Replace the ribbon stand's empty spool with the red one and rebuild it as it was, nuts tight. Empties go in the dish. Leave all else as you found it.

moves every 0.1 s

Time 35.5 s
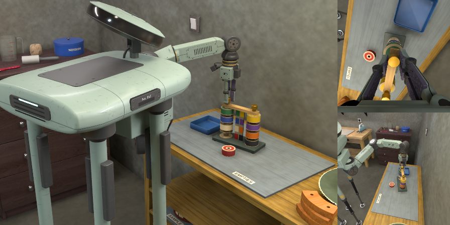C522 R564665703500600500540500592025e480623679

R500500500500449500510e498493496
R500500500500469500509
R500500500500489500500
hold
R500500500500504500500
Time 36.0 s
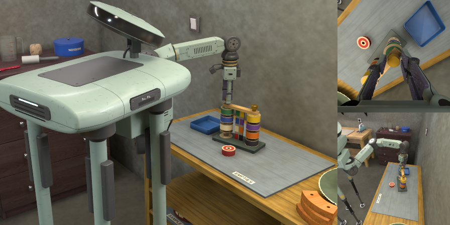C522 R564665703500600500503500600034e479621678

R500500500500524500500
R500500500500544500500
R500500500500553500500
R500500500500555500500
R500500500500554500500
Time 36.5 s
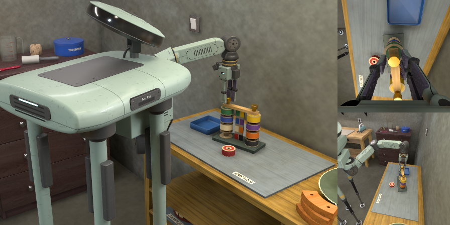C522 R564665703500600500578500563034e480626680

R500500500500553500500e501515506
R501500500500554500500
R500501500500554500500
R500500500500554500500
R500500500500555500500e500501500
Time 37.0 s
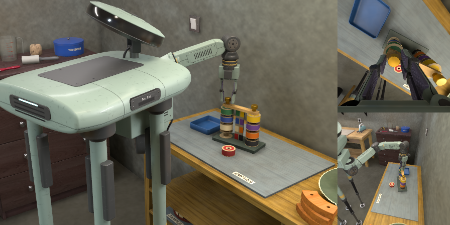C522 R564665703500600500594500465034e481633683

R500500500500555500500
R500500500500554500500
R500500500500554500500e498497499
R500500500500554500500
R500499500500554499500
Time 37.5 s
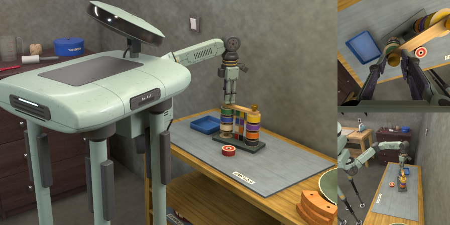C522 R564665703500600500517500401034e481633683

R500501500500555500500e498498499
R500501500500554500500
R500499500500554500500e502503501
R500500500500554500500e499496498
R500500500500554500500
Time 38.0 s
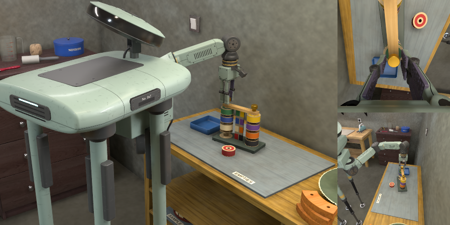C522 R564665703500600500424500435034e481633683

R500499500500554500500
R500501500500555500500e499497499
R500501500500556500500
R500499500500554500500e501503501
R501500500500555500500e499497499
